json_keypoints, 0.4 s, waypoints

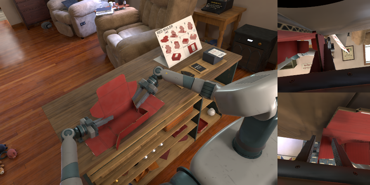R 723 -18 29, -11 88 -46, -99 -13 0, 48. L 705 159 44, 13 -97 -21, 99 13 0, 3. Base. Camera -35 338 863, 66 -35 -66, -54 -83 -10
{"right": {"points": [736.4, -123.9, 84.3, 756.6, -13.9, 29.0, 689.1, -22.7, 28.8]}, "left": {"points": [689.9, 274.8, 68.7, 716.6, 160.0, 43.5, 694.0, 157.0, 43.5]}, "base": [0.0, 0.0, 0.000]}

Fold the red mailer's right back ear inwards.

{"right": {"points": [737.7, -89.8, 85.9, 757.3, 20.4, 30.8, 689.9, 11.3, 30.5]}, "left": {"points": [689.7, 274.2, 68.2, 717.8, 159.5, 43.2, 693.1, 156.2, 43.1]}, "base": [-0.1, -0.1, 0.000]}
